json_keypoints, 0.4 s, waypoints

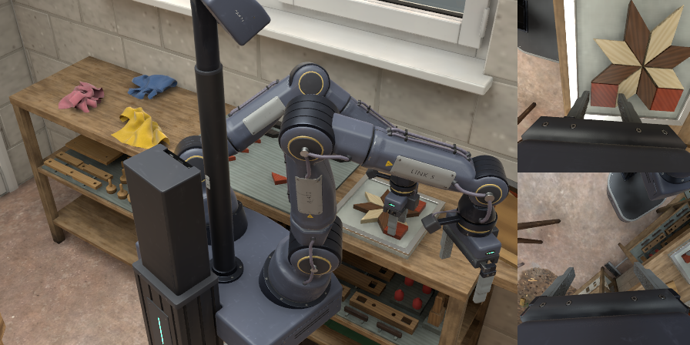R 180 -473 301, -1 0 -100, 44 90 0, 110. L 460 -142 45, 0 0 -100, 98 20 0, 53. Base. Camera -657 -836 1174, 53 60 -60, 73 -68 -3
{"right": {"points": [180.7, -473.0, 421.0, 151.2, -531.0, 301.1, 208.5, -414.3, 301.0]}, "left": {"points": [460.3, -142.7, 165.0, 495.5, -135.0, 44.9, 424.4, -149.3, 45.1]}, "base": [0.0, 0.0, 0.000]}

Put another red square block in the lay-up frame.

{"right": {"points": [180.6, -472.9, 421.1, 151.2, -530.9, 301.1, 208.5, -414.2, 301.0]}, "left": {"points": [457.6, -126.3, 184.2, 494.7, -118.1, 64.1, 419.7, -133.3, 64.3]}, "base": [0.0, -0.1, 0.000]}
